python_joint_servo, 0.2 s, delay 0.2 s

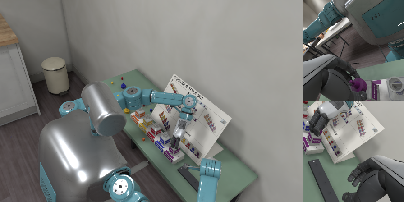R joints 126 88 -86 125 96 -76 17, 440 -341 153, -1 0 -100, 92 39 -1, 25, tips 15 27 124, 24 67 125, 6 66 125. L joints 109 -13 -82 39 127 -98 -87, 479 -107 106, -1 0 -100, 82 57 -1, 28, tips 20 -24 124, 26 -70 126, 5 -65 125. Torso joints 198. Base. Camera -148 -657 1092, 47 58 -66, 81 -59 6
right.servo_j([2.199, 1.539, -1.506, 2.189, 1.675, -1.321, 0.296])
right.gripper.move(0.025)
right.move_thumb(0.015, 0.027, 0.124)
right.move_index(0.024, 0.067, 0.125)
right.move_middle(0.006, 0.066, 0.125)
left.servo_j([1.908, -0.233, -1.435, 0.687, 2.212, -1.717, -1.514])
left.gripper.move(0.028)
left.move_thumb(0.020, -0.024, 0.124)
left.move_index(0.026, -0.070, 0.126)
left.move_middle(0.005, -0.065, 0.125)
torso.move(0.198)
base.move(0.000, 0.000, 0.000)

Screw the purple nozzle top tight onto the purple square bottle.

right.servo_j([2.197, 1.537, -1.507, 2.190, 1.673, -1.320, 0.298])
right.move_thumb(0.015, 0.027, 0.125)
right.move_middle(0.006, 0.067, 0.125)
left.servo_j([2.006, -0.097, -1.469, 0.848, 2.322, -1.646, -1.348])
left.gripper.move(0.048)
left.move_thumb(0.016, -0.015, 0.124)
left.move_index(0.024, -0.078, 0.126)
left.move_middle(0.006, -0.078, 0.125)
